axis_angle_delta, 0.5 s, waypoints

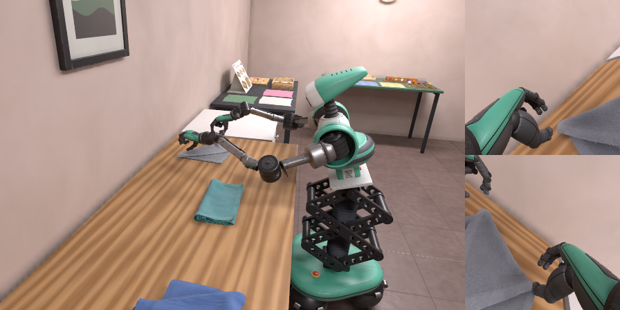R 717 -208 874, 28 0 -96, 96 -1 28, 33, tips 15 23 124, 23 70 125, 6 71 125, -10 40 66, -21 39 60. L 823 59 884, 57 -20 -80, -75 28 -60, 33, tips 15 -23 124, 24 -70 125, 6 -70 125, -10 -40 66, -22 -39 60. Base. Camera 261 1647 1540, 18 -90 -39, -98 -21 3

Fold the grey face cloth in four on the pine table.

right position: -9.9 -0.8 -2.0; rotation: 0.00 1.00 0.01 10.9; gripper: 3.3; thumb: 0.0 -0.1 0.0; index: 0.0 0.0 0.0; middle: 0.0 0.0 0.0; ring: 0.0 0.0 0.0; little: 0.0 0.0 0.0
left position: -17.1 -1.7 -3.0; rotation: 0.27 0.93 0.25 28.6; gripper: 3.2; thumb: 0.0 0.0 0.0; index: 0.0 0.0 0.0; middle: 0.0 0.0 0.0; ring: 0.0 0.0 0.0; little: 0.0 0.0 0.0
base: 0.0 0.0 0.0
